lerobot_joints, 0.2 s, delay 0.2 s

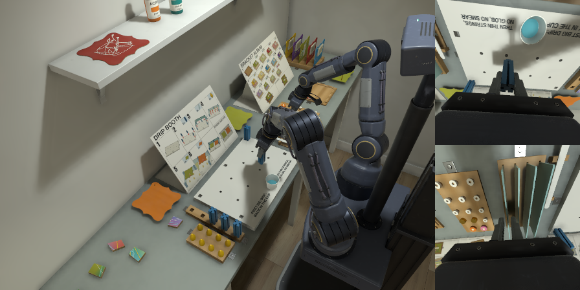R joints 7 17 -18 107 -11 35 -18, 451 -382 82, 26 0 -97, 0 100 0, 14. L joints -41 37 -1 100 -33 50 61, 437 -40 117, 26 0 -97, 0 100 0, 23. Torso joints 470. Base. Camera 12 834 1097, 43 -58 -69, -83 -55 -6
{"right_j1.pos": 7.2, "right_j2.pos": 17.4, "right_j3.pos": -17.8, "right_j4.pos": 106.6, "right_j5.pos": -11.4, "right_j6.pos": 35.2, "right_j7.pos": -17.9, "right_grip.pos": 13, "left_j1.pos": -41.0, "left_j2.pos": 37.2, "left_j3.pos": -0.6, "left_j4.pos": 99.6, "left_j5.pos": -33.1, "left_j6.pos": 49.7, "left_j7.pos": 61.3, "left_grip.pos": 21, "t1.pos": 470.2, "forward.pos": 0.0, "left.pos": 0.0, "turn_left.pos": 0.0}

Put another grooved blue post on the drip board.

{"right_j1.pos": 7.3, "right_j2.pos": 17.4, "right_j3.pos": -17.8, "right_j4.pos": 106.6, "right_j5.pos": -11.4, "right_j6.pos": 35.3, "right_j7.pos": -18.0, "right_grip.pos": 13, "left_j1.pos": -50.9, "left_j2.pos": 47.4, "left_j3.pos": 1.1, "left_j4.pos": 88.2, "left_j5.pos": -30.9, "left_j6.pos": 54.9, "left_j7.pos": 69.6, "left_grip.pos": 1, "t1.pos": 470.2, "forward.pos": 0.1, "left.pos": -0.1, "turn_left.pos": 0.0}
